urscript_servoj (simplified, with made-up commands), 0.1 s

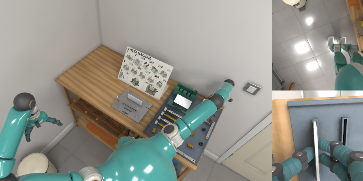R joints 71 108 -123 43 -27 72 -4, 154 -813 68, -2 6 -100, -43 90 6, 2, tips 0 -11 146, 12 7 147, -12 7 148. L joints 150 93 -97 102 -52 115 -46, 331 330 408, 0 0 -100, 0 -100 0, 126, tips 0 75 145, 12 -74 147, -12 -74 147. Torso joints 469. Base. Camera -221 211 1249, 52 -36 -78, -51 -86 6
right: servoj([1.2426, 1.8907, -2.1444, 0.7429, -0.4680, 1.2649, -0.0759])
right: rq_move(252)
right: set_thumb([0.000, -0.011, 0.146])
right: set_index([0.012, 0.007, 0.147])
right: set_middle([-0.012, 0.007, 0.148])
left: servoj([2.6254, 1.6232, -1.7015, 1.7855, -0.9078, 2.0070, -0.7955])
left: rq_move(0)
left: set_thumb([0.000, 0.075, 0.145])
left: set_index([0.012, -0.074, 0.147])
left: set_middle([-0.012, -0.074, 0.147])
set_torso([0.469])
set_base([0.000, 0.000, 0.0000])

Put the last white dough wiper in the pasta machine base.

right: servoj([1.3352, 1.9767, -2.0250, 0.7824, -0.6739, 1.3511, 0.0041])
right: rq_move(255)
right: set_thumb([0.000, 0.002, 0.140])
right: set_index([0.012, 0.001, 0.143])
right: set_middle([-0.012, 0.000, 0.143])
left: servoj([2.6256, 1.6248, -1.7014, 1.7862, -0.9079, 2.0074, -0.7959])
